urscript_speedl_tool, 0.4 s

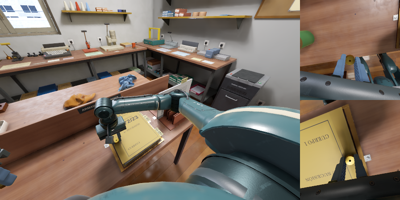R -164 460 272, 1 100 -1, -86 0 -51, 21. L -368 314 75, -1 100 0, 97 1 22, 22. Base. Head -35 38. Camera 511, 0 62 79, 100 0 0

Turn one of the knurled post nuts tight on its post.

speedl(in_tool([0.001, -0.002, 0.000, 0.01, 0.00, 2.02]), a=5) # right
rq_move(254) # right
speedl(in_tool([0.000, 0.000, 0.000, 0.00, 0.00, 0.00]), a=5) # left
rq_move(255) # left
set_base([0.000, 0.000, 0.000])
set_head([0.00, 0.00])
